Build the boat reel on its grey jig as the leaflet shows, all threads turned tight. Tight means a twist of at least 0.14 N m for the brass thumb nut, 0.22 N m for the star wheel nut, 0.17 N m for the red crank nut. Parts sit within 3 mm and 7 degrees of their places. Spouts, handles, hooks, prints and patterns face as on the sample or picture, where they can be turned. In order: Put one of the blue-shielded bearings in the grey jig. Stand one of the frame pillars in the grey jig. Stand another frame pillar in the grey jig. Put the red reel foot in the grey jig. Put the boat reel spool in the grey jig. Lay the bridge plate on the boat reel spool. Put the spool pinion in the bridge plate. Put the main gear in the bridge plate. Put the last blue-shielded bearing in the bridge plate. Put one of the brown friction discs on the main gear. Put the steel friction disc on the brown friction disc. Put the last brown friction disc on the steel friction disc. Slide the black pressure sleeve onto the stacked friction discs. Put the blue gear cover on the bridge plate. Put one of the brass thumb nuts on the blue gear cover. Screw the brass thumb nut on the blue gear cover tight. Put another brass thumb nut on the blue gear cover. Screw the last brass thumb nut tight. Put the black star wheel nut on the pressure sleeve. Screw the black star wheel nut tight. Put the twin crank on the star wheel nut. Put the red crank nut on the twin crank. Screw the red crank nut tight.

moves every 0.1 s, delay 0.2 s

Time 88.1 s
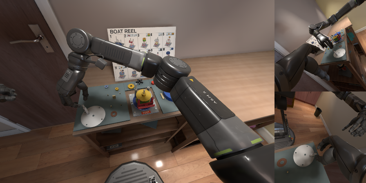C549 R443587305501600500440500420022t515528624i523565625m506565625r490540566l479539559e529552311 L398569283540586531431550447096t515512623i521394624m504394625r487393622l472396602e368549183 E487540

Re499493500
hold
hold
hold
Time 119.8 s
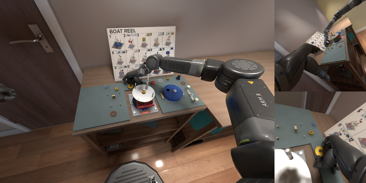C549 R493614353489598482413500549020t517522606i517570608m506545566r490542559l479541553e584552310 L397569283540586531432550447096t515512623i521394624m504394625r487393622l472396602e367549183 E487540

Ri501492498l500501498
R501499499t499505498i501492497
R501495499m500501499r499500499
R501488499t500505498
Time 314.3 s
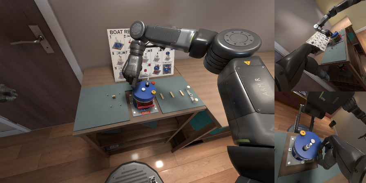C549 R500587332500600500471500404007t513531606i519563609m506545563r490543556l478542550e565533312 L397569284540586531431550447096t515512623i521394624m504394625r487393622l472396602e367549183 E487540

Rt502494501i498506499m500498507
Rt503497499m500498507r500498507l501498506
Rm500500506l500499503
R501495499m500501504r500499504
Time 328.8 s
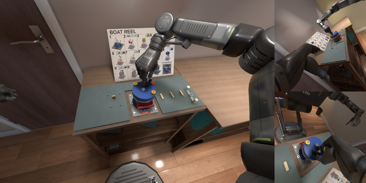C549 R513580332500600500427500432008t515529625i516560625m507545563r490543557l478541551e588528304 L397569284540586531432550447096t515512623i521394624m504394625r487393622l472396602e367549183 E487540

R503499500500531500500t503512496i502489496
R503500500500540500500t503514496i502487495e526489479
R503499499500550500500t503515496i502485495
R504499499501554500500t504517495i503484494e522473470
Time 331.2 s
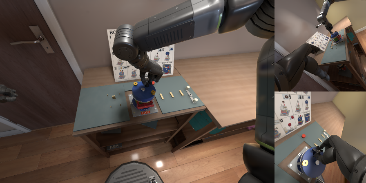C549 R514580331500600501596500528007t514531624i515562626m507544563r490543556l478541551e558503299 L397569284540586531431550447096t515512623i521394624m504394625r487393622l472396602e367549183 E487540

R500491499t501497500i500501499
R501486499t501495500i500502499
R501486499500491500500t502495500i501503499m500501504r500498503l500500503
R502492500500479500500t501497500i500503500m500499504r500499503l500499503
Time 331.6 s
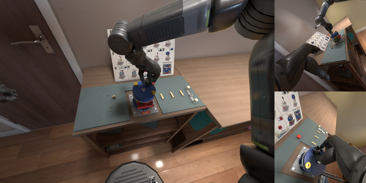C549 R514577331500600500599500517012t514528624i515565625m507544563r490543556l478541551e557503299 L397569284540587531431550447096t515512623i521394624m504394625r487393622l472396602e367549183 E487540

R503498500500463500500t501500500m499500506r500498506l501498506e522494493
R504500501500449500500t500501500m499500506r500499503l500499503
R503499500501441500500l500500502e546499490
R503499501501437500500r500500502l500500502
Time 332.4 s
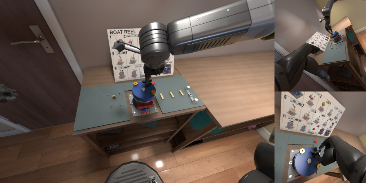C549 R515575332500600500503500600015t515526624i515568625m506544573r490541564l478540558e587505292 L397569284540586531432550447096t515512623i521394624m504394625r487393622l472396602e367549183 E487540

R501500502500445501500
R501499502500449501500r500499501e532529493
R500499502500453501500
R499499502500453501500e512531506
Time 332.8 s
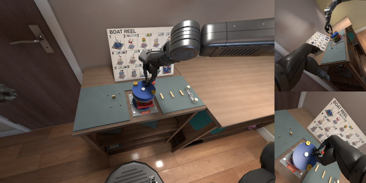C549 R514575332500600500436500577015t515526624i515568625m506544574r490540566l479540559e604518288 L397569284540586531431550447096t515512623i521394624m504394625r487393622l472396602e367550183 E487540

R499500501500452500500e508543514
R500500501500450500500e499548521
R500500501500446500500e488542524
R499500500500442501500
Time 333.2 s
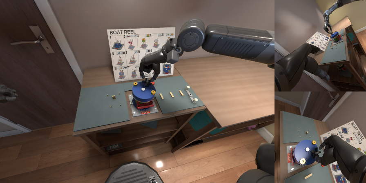C549 R514575333501600500405501532015t515526624i515568625m506544574r490540566l479540559e607532293 L397569284540586531432550447096t515512623i521394624m504394625r487393622l472396602e367549183 E487540

R498498499501439501500
R498500498501437501500
R498499499501437500500e449505529
R499499498500437500500e446496525
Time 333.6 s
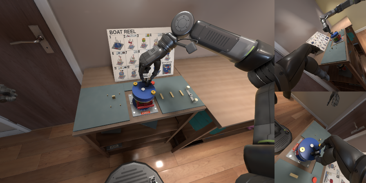C549 R513575333500600500410500456015t515526624i515568625m506544574r490540566l479540559e595541303 L397569284540587531431550447096t515512623i521394624m504394625r487393622l472396602e367549183 E487540

R499499497500437500500
R500499497501438500500e447491516
R500499497501442499500e453478508
R501499497502446499500e460455498
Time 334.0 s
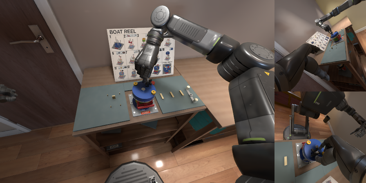C549 R512575332499600499472499404015t515526624i515568625m506544574r490540566l479540559e576540311 L397569283540587531431550447096t515512623i521394624m504394625r487393622l472396602e367549183 E487540

R502499498501453499500e465448492
R503498498501460500500e470454489
R502500499500473500500e479471491
R502504499500486500500
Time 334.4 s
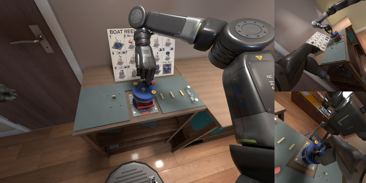C549 R513575331500600500540500409015t515526624i515568625m506544574r490540566l479540559e562524310 L397569284540586531432550447096t515512623i521394624m504394625r487393622l472396602e368549183 E487540

R501506500
R502511500
R502510499
R501506499
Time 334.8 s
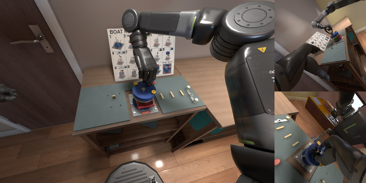C549 R513578331500600499547500412015t515526624i515568625m506544574r490540566l479540559e560521309 L398569284540587531431550447096t515512623i521394624m504394625r487393622l472396602e367549183 E487540

hold
hold
hold
R501499500501512500500t500503500i500497500
R501499501501526500500t500508500i500491500e511499498
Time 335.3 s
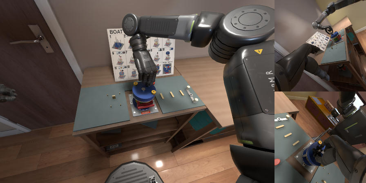C549 R513579331500600500547500412015t515526624i515568625m506544574r490540566l479540559e560522309 L397569283540586531431550447096t515512623i521394624m504394625r487393622l472396602e368549183 E487540

R502499501500543500500t500502500i500498500
R502499502500555500500t501506498i501493497m500500498r500500498l500500499
R502499502500562500500t502511496i502487495m500500497r500500497l500500497e547511495
R502499502500563501500t502514496i502485495m500500497r500500497e556519493
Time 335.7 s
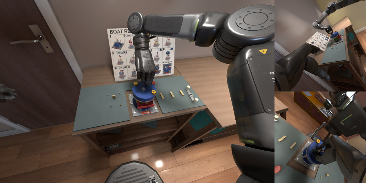C549 R513579331500600500499500400010t514530624i515565625m506544574r490540566l479540559e568523309 L398569283540586531432550447096t515512623i521394624m504394625r487393622l472396602e368549183 E487540

R503498501500563501500t502513496m500500497r500500497l501500498
R503498501500563501500t502514496i502487496m500500497r500500497l501501498
R503498500500563501500m500500497r500500497l501501498e551494472
R503498500501562501500m500500497r500500497l500500498
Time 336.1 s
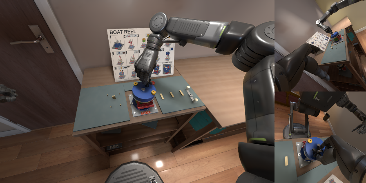C549 R513580333501600500425501434006t514532623i516562624m506544570r490540562l479540555e588528304 L397569283540586531431550447096t515512623i521394624m504394625r487393622l472396602e367549183 E487540

R503498499501560501500t503514496i502487496m500500497r500500497l500500498e535481468
R503498499501557501500e524472468
R502498498500551501500i502486496m500500497r499501498l500501498
R502498498500545501500e498458474
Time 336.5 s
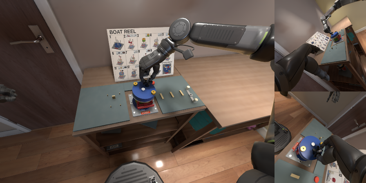C549 R514580333501600500400501498006t513532623i516562624m506544567r491540559l479540553e602521292 L397569284540586531432550447096t515512623i521394624m504394625r487393622l472396602e367549183 E487540

R501499498501542500500t504514496m500500497r500501499
R501499497501539500500t504516495m500501498r500502499l500501499e475448477
R501499497501536500500e476462484
R501499497500535500500e480476491
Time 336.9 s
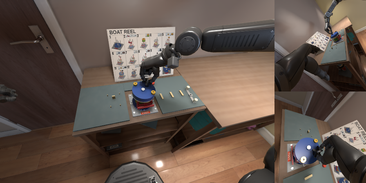C549 R514580333500600500420500561006t513532623i516561625m507545563r490541557l478541551e598504283 L397569284540586531431550447096t515512623i521394624m504394625r487393622l472396602e367549183 E487540

R501499498500535499500e483487499
R501499497500540499500e484496508
R501499497501546499500t506515496i502485495r500501499e482504518
R500499497501554499500e474510528
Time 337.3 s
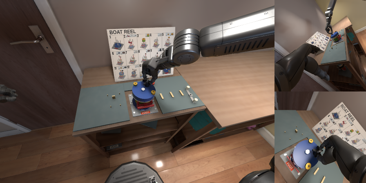C549 R515580332500600499457501590006t513532623i516562625m507545563r490542556l478542551e592498282 L397569284540587531431550447096t515512623i521394624m504394625r487393622l472396602e367549183 E487540

R500499497501559499500e466516535
R499499497500561500500e456513533
R499499498500563500500
R498499498500563499500
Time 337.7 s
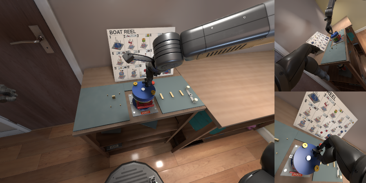C549 R515580331499600500530500595006t514532624i516562625m507545563r490543556l478542551e581503293 L397569284540587531431550447096t515512623i521394624m504394625r487393622l472396602e367549183 E487540

R498499498500563499500
R497499498500557499500t503508498i501493498e454503510
R498499499500546499500t500499500i500499500
R499498499500531499500i500501500
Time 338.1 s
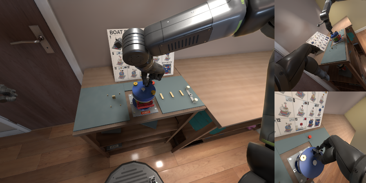C549 R515580331499600501586500551006t514532624i516562625m507545563r490543556l478542551e562503299 L397569284540586531431550447096t515512623i521394624m504394625r487393622l472396602e367549183 E487540

R500496500499516500500t500498500i500501500
R500492499t501497500i500501499
R501487499t501497500i500502499
R501486499500493500500t502497500
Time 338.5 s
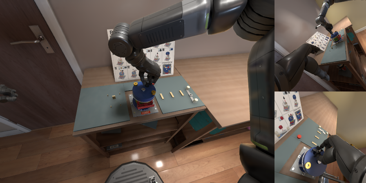C549 R514579331500600500599500517010t512530624i516565625m507545563r490543556l478542551e557504300 L397569284540587531431550447096t515512623i521394624m504394625r487393622l472396602e367549183 E487540

R502491500500482500500t501497500i500501500m500499502r500499502l500499501
R503497500500466500500i500501501m500498506r500498504l500498504e519493493
R503499500501451500500i499501501m500498507r500497504l501497504
R503499500501442500500t501499500m500499507r500499505l501499505
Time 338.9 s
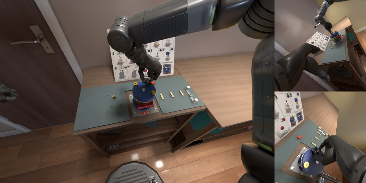C549 R514576331500600500593500538014t514526624i516567625m507544565r490542558l478541552e561502298 L398569284540586531432550447096t515512623i521394624m504394625r487393622l472396602e368549183 E487540

R503499501500438500500m500500505e553506490
R503500501500438500500m500501503r500500502l500500503
R502499502500438500500m500500502r500500502l500499502e562519487
R501499502500439500500m500500502r500500502l500500502
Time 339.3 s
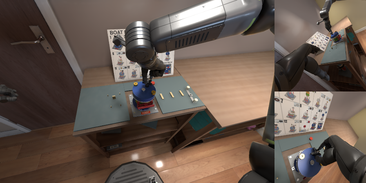C549 R515576332500600500547500589014t515526624i515568626m507543572r490541562l479540557e580503294 L398569284540586531432550447096t515512623i521394624m504394625r487393622l472396602e367550183 E487540

R501499502500440500500r500500502l500500502
R501500501500444501500r500500502e545533489
R501499502500448501500
R500499502500451501500
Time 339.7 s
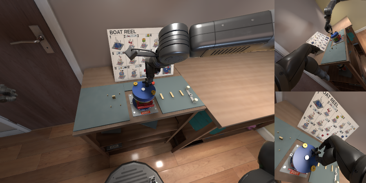C549 R515576332501600500460500592014t515526624i515567626m507543574r490540565l478539560e600515290 L397569284540586531431550447096t515512623i521394624m504394625r487393622l472396602e367549183 E487540

R499499502500453501500
R499500501500453501500e508540512
R500500501500451500500e501548520
R501500501500448500500e490546524
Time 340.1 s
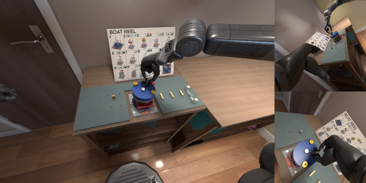C549 R514575333500600500418500557014t515526624i515567626m507543574r490540566l478539560e607526290 L397569284540586531432550447096t515512623i521394624m504394625r487393622l472396602e367549183 E487540

R500500501500443500500
R498499499501439500500
R497499498501436500500e457510530
R498499498500436500500
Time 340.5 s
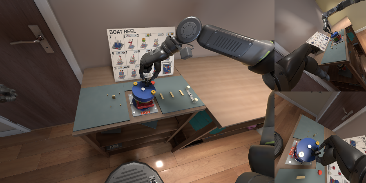C549 R514576333501600500402501480014t515526624i515567626m507543574r490540566l478539560e600540300 L397569284540587531431550447096t515512623i521394624m504394625r487393622l472396602e367549183 E487540

R498499498500437500500e448499525
R499500498500437500500e446494521
R500499497501437500500
R501499497501441499500e452481510
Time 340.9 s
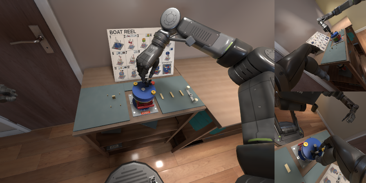C549 R513576332500600500441500419014t515526624i515567626m507543574r490540566l478539560e582541310 L397569284540587531431550447096t515512623i521394624m504394625r487393622l472396602e367549183 E487540

R501499497501446499500e458461501
R501498498501452499500e463446493
R502498498501459500500e469453490
R502500499500470500500e479470491
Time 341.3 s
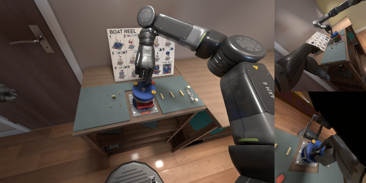C549 R512576331500600500521500402014t515526624i515567626m507543574r490540566l478539560e566529311 L397569283540586531431550447096t515512623i521394624m504394625r487393622l472396602e368549183 E487540

R502502499500484500500
R502508499
R502510500501499500500
R501511500
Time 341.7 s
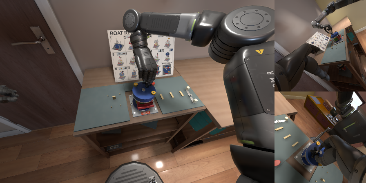C549 R513577331500600500546500411014t515526624i515567626m507543574r490540566l478539560e560522310 L397570284540586531432550447096t515512623i521394624m504394625r487393622l472396602e368550184 E487540

Re499501500
R501502499t501500501
hold
hold
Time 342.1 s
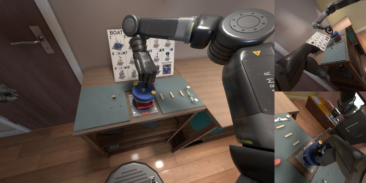C549 R513580331500600500547500412015t514526624i515567626m507543574r490540566l478539560e560523310 L397569284540586531431550447096t515512623i521394624m504394625r487393622l472396602e367550183 E487540

R501499500500512500500t501503500i500497500
R501499500500526500500t501506500i500494500e511503500
R502499501499543500500t501506500i500499500e520501498
R502499502500555501500t501506500
